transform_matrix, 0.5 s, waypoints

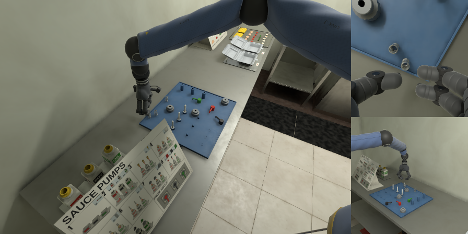R 946 -310 80, 0 1 -100, -38 93 1, 20, tips 0 -22 159, 15 20 160, -15 20 160. Base. Camera 479 161 729, 35 -58 -74, -85 -52 1
matrix: -0.927 -0.376 -0.002 0.946 -0.376 0.927 0.012 -0.310 -0.003 0.012 -1.000 0.080; gripper: 0.020; thumb: 0.000 -0.022 0.159; index: 0.015 0.020 0.160; middle: -0.015 0.020 0.160
base: 0.000 0.000 0.000

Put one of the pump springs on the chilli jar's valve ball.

matrix: -0.925 -0.379 0.002 0.947 -0.379 0.925 0.009 -0.324 -0.005 0.007 -1.000 0.070; index: 0.015 0.021 0.161
